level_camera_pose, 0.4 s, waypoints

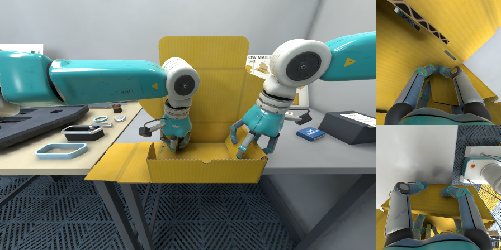R 160 223 279, -11 98 15, -72 3 -70, 62, tips 0 -36 122, 16 0 121, 0 39 122, -36 0 122. L -42 253 326, -11 97 20, -99 -12 5, 1, tips 0 7 123, 6 0 122, 0 -8 123, -7 0 120. Base. Head 0 29. Camera 1089, 0 48 88, 100 0 0
R540556320489598515428503430062t500500500i500500500m500500500r500500500 L490563332489597520401488505001t500500500i500500500m500500500r500500500 B500500500 E500500

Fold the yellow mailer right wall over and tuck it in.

R540556321494597524428513432029t500509498i483500493m500483496r515500496 L490567331490598517401489506000t500473480i469500472m500533470r529500476 E499500
